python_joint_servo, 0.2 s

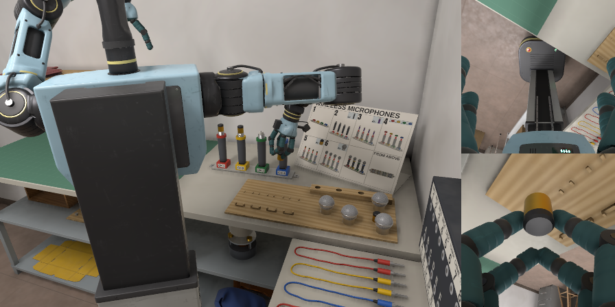R joints 90 97 -108 104 -73 68 -12, 368 -430 943, 6 35 -94, -98 -17 -13, 18, tips 18 -17 130, 19 18 131, -19 5 127, -19 -5 127. L joints 144 -1 -128 49 -28 104 -51, 482 38 1338, 0 0 -100, 0 -100 0, 112, tips 19 66 131, 19 -66 131, -19 -66 131, -19 66 131. Torso joints 763. Base. Camera -713 -133 1441, 91 -11 -40, -14 -99 -6
right.servo_j([1.573, 1.698, -1.881, 1.808, -1.278, 1.188, -0.201])
right.gripper.move(0.018)
right.move_thumb(0.018, -0.017, 0.130)
right.move_index(0.019, 0.018, 0.131)
right.move_middle(-0.019, 0.005, 0.127)
right.move_ring(-0.019, -0.005, 0.127)
left.servo_j([2.512, -0.016, -2.242, 0.861, -0.488, 1.814, -0.899])
left.gripper.move(0.112)
left.move_thumb(0.019, 0.066, 0.131)
left.move_index(0.019, -0.066, 0.131)
left.move_middle(-0.019, -0.066, 0.131)
left.move_ring(-0.019, 0.066, 0.131)
torso.move(0.763)
base.move(0.000, 0.000, 0.000)

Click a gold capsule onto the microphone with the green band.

right.servo_j([1.597, 1.568, -1.821, 1.709, -1.237, 1.185, -0.111])
right.gripper.move(0.003)
right.move_thumb(0.018, 0.004, 0.121)
right.move_index(0.019, -0.014, 0.114)
right.move_middle(-0.019, -0.012, 0.117)
right.move_ring(-0.019, 0.011, 0.117)
